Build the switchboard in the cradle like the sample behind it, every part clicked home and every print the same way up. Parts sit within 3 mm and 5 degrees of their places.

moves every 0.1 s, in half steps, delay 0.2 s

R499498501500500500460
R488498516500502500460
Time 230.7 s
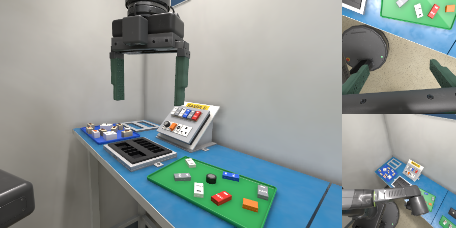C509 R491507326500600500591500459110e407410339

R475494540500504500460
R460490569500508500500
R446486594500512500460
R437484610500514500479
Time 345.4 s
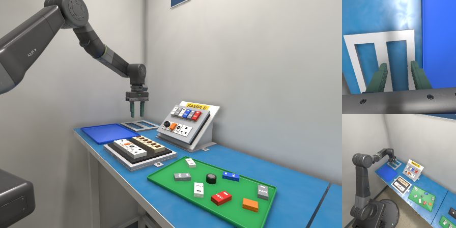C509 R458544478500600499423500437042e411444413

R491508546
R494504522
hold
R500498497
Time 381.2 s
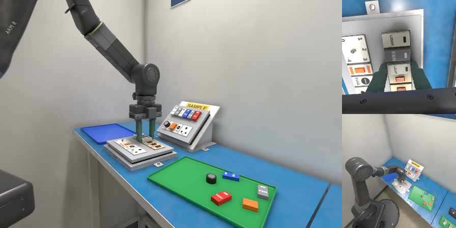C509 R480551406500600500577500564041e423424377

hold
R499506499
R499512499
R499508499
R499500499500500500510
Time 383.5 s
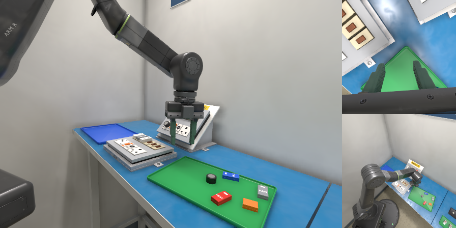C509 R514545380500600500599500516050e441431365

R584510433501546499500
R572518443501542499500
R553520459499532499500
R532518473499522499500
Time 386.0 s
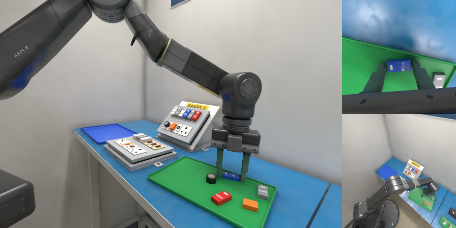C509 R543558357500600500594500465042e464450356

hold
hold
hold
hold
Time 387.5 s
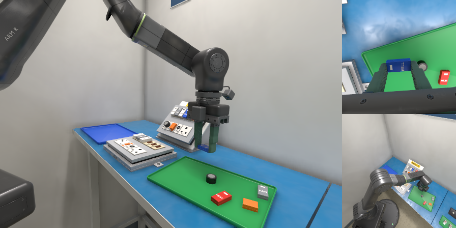C509 R524544371501600499555499416041e447434361

R399498574500596500500
R401498572501596501500
R406502566501596501500
R414506560501592501500
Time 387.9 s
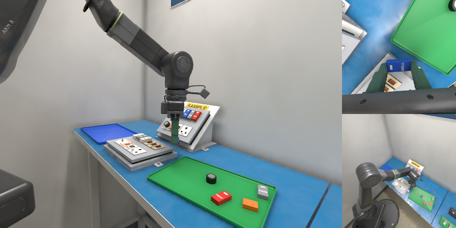C509 R503544387501600499487499401041e434426368

R436514545500570500500
R459516528500546500500
R480512514501524501500
hold
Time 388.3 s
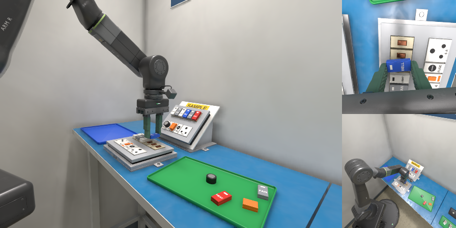C509 R486545400500600499431500428041e424423373

hold
hold
R499504499
R499512499
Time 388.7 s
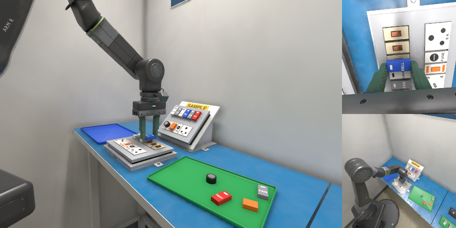C509 R483547402499600500423500436041e424423374

R499514499
R499510499
R499508499
R499510499
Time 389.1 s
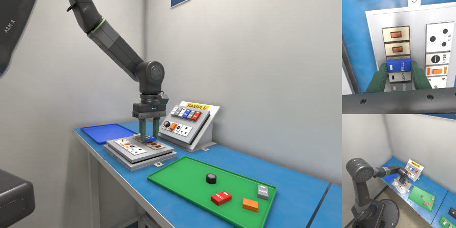C509 R483549402499600500423499436041e425424375

R499512499
R499518499
R499522499
R499526499500500500500
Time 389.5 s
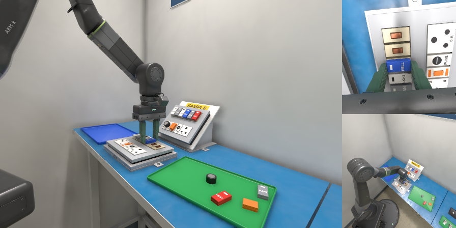C509 R483551402500600500423500436041e426425375

R499526499
R499524499
R499516499
R499506499
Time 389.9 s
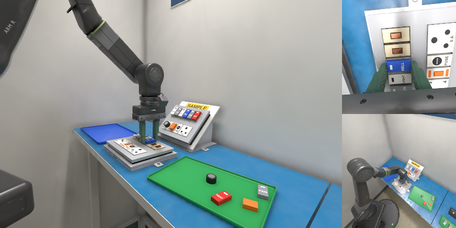C509 R483551401500600500424501436041e426425376

R499500499
R499494499
hold
hold
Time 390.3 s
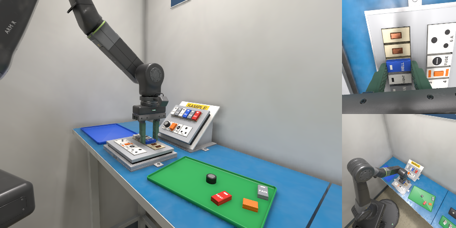C509 R483551401500600500423500436041e425425375

hold
R499506499
R499512499
R499508499
R499500499500500500510
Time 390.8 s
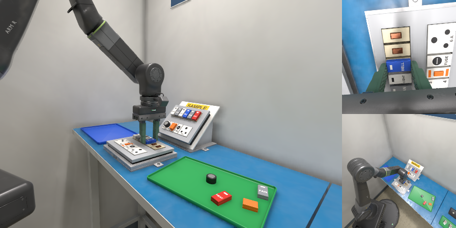C509 R483551401500600500424500436041e426425375

R499498499500500500509
hold
hold
R499496499
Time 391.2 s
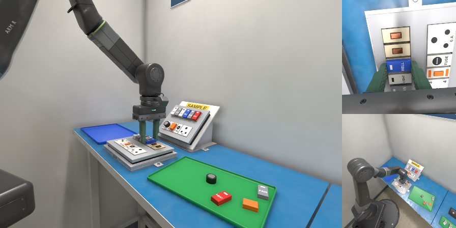C509 R483551401500600500424500435041e426425375

R500480497
R509464490
R538468467500496500500
R566482441500492500500
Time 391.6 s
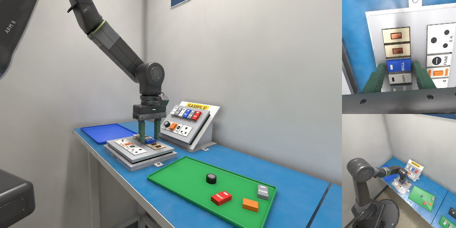C509 R484549401500600500424500436050e425424375

R585492426500490500500
R592496421500488500500
R595498421499488499500
R595500421499488499500
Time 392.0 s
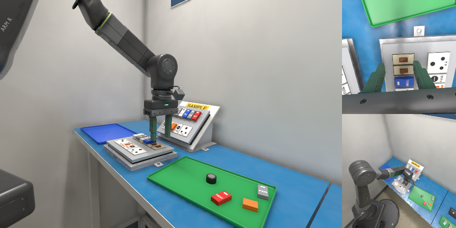C509 R497545391500600500427500432050e430425369

R593500419499488499500
R593498420500488500500
R593498422500488500500
R593498422500486497500
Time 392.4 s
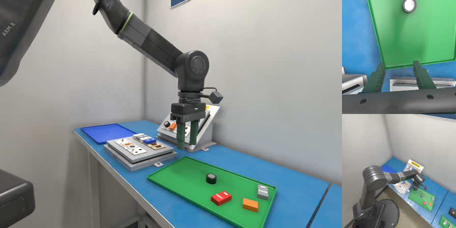C509 R515545375500600500433500426050e443431362

R592500421500486497500
R592500421499488499500
R584510427499488499500
R570518439500488500500
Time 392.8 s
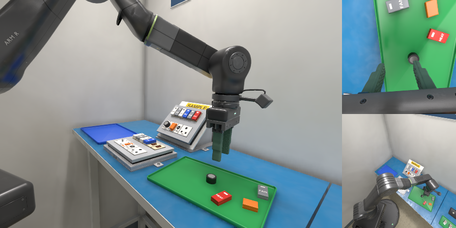C509 R536545358500600500440500420050e457441355

R550520456500492500500
R532518473500496497500
R515510486500498497500
hold
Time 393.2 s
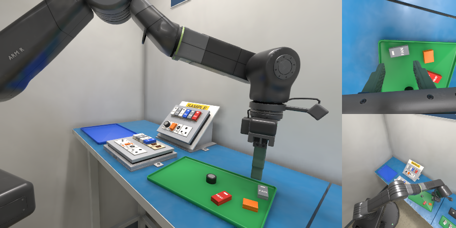C509 R554548343499600500448500415050e468454349

hold
hold
hold
R493506502500492500500
R489516503500484500500
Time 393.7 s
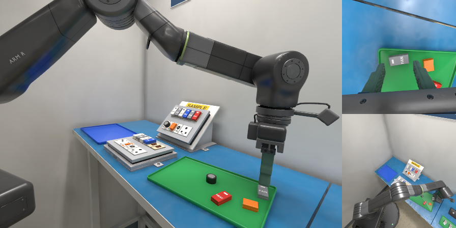C509 R556550341500600500449500414050e470456348

R492520503500488500500
R496520502
R497520500
R496516499
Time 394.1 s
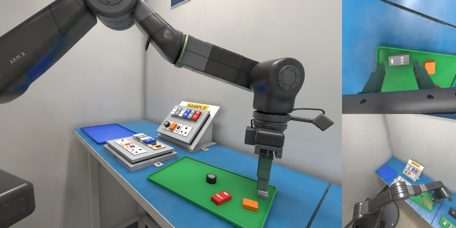C509 R555553342500600500455500411050e470457348

R499514499
R499512499
R499508499
R497504500
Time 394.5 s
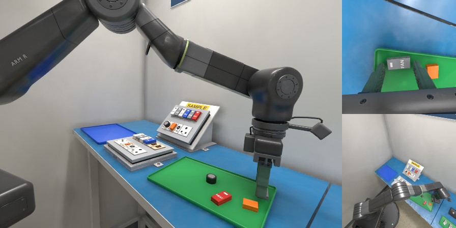C509 R555557342500600500455500411050e471458348

R497502500
hold
R499498499500500500460
R499498499500500500460
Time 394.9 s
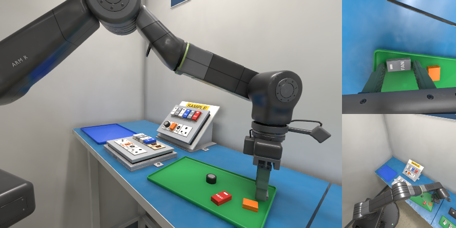C509 R555558342500600500455500411050e471459348

R497498500500500500460
hold
R497498500500500500460
R499498499500500500490
R499498499500500500490
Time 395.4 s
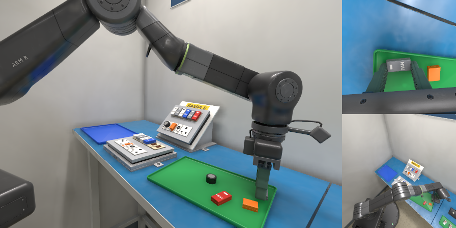C509 R555558342500600500455500411041e471459348

R499498499500500500490
R497498500
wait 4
R499472499
R494444500
R482430511501502499500
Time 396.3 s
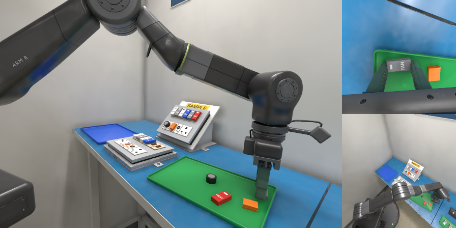C509 R555558342500600500455500411041e471459349

R465438525501506499500
R439458547500510500500
R416480567499514501500
R404492578500516500500
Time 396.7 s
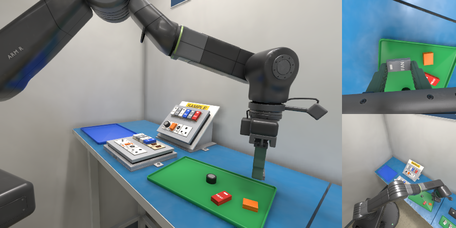C509 R553548343500600500454500411041e466451349

R401496578500516500500
R400498577500516500500
R401500578501516501500
R401498578501516501500
